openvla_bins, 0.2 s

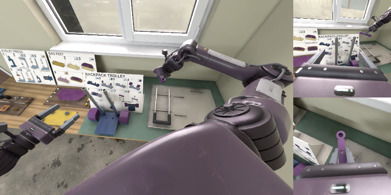R 87 -158 674, -24 6 97, 91 -34 25, 21. L -352 63 426, 39 -60 70, 92 32 -23, 110. Base. Head -30 54. Camera 710, 0 -58 -81

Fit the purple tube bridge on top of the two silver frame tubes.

95 114 105 128 113 108 0 128 128 128 128 128 128 255 128 128 128 128 128
